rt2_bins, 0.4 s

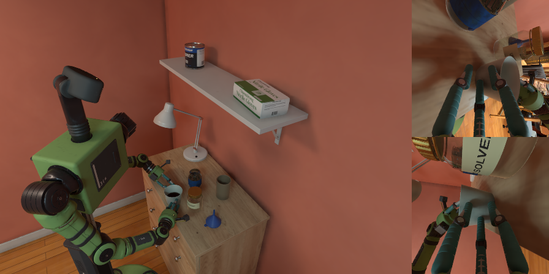R 269 258 39, -7 98 -17, 70 -8 -71, 32. L 213 368 46, 83 -12 -55, 53 -16 83, 32. Camera 637 -607 1071, -20 81 -55, 97 25 2

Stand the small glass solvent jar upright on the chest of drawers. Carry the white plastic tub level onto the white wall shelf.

0 128 129 139 128 128 128 176 128 128 139 128 128 128 174
